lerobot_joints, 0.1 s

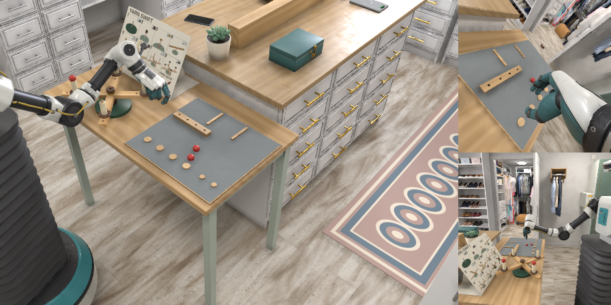R joints 39 11 71 -28 -101 70, 545 -420 982, 0 0 -100, 11 -99 0, 39, tips 15 20 124, 24 74 125, 6 74 125, -10 41 66, -22 39 60. Torso joints 407. Base. Camera -651 -1319 2088, 65 32 -69, 45 -89 2
{"j1.pos": 39.4, "j2.pos": 10.8, "j3.pos": 71.5, "j4.pos": -28.5, "j5.pos": -100.6, "j6.pos": 69.8, "grip.pos": 41, "thumb_x.pos": 14.7, "thumb_y.pos": 19.8, "thumb_z.pos": 124.3, "index_x.pos": 23.8, "index_y.pos": 74.0, "index_z.pos": 125.3, "middle_x.pos": 6.3, "middle_y.pos": 73.6, "middle_z.pos": 124.9, "ring_x.pos": -9.9, "ring_y.pos": 40.7, "ring_z.pos": 66.0, "little_x.pos": -21.7, "little_y.pos": 38.9, "little_z.pos": 59.6, "t1.pos": 406.8, "forward.pos": 0.0, "left.pos": 0.0, "turn_left.pos": 0.0}

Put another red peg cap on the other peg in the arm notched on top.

{"j1.pos": 35.5, "j2.pos": 17.0, "j3.pos": 72.6, "j4.pos": -22.3, "j5.pos": -97.7, "j6.pos": 70.0, "grip.pos": 40, "thumb_x.pos": 14.6, "thumb_y.pos": 19.7, "thumb_z.pos": 123.8, "index_x.pos": 23.6, "index_y.pos": 73.9, "index_z.pos": 125.0, "middle_x.pos": 6.1, "middle_y.pos": 73.6, "middle_z.pos": 124.8, "ring_x.pos": -9.9, "ring_y.pos": 40.8, "ring_z.pos": 65.7, "little_x.pos": -21.5, "little_y.pos": 38.9, "little_z.pos": 59.7, "t1.pos": 406.8, "forward.pos": 0.1, "left.pos": 0.0, "turn_left.pos": 0.0}
